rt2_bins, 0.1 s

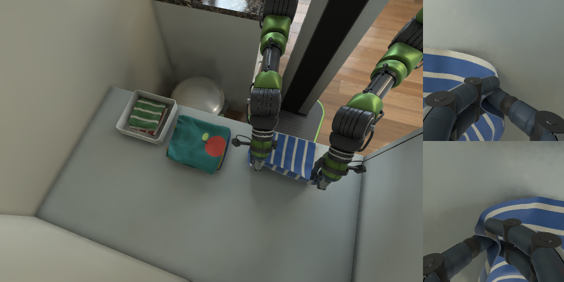R 600 -81 95, 13 5 -99, -92 -37 -14, 0, tips 0 -7 143, 12 0 144, -12 0 145. L 577 120 98, 14 3 -99, 97 19 14, 0, tips 0 2 144, 12 -2 147, -12 -3 147. Base. Camera 847 -91 831, -32 -20 -93, -43 90 -5

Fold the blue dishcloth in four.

0 126 128 128 128 128 128 255 128 128 128 128 128 128 128 128 128 127 127 128 128 128 128 255 128 128 128 128 128 128 128 128 128 128 128 128
